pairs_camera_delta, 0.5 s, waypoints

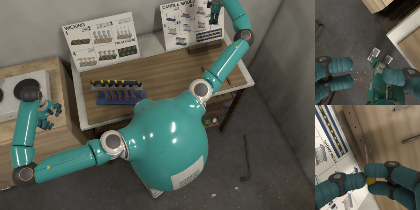R 313 -481 1441, 1 46 89, -3 89 -45, 0, tips 0 -10 128, 12 4 129, -12 7 130. L -488 72 1185, 1 47 88, 46 -79 41, 32, tips 0 25 129, 12 -24 131, -12 -24 131. Base. Camera 2193, -2 -47 -88

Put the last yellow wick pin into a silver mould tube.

R: position x=-158 y=+75 z=-64 rotation rx=-0.4 ry=-0.3 rz=+0.2 thumb thumb_x=+0 thumb_y=+3 thumb_z=-2 index index_x=+0 index_y=-1 index_z=-1 middle middle_x=+0 middle_y=-4 middle_z=-2 | L: position x=+0 y=+0 z=+0 rotation rx=+0.1 ry=+0.0 rz=+0.0 thumb thumb_x=+0 thumb_y=+1 thumb_z=+0 index index_x=+0 index_y=+0 index_z=+0 middle middle_x=+0 middle_y=-1 middle_z=+0 | base forward=+0 left=+0 turn_left=+0.0
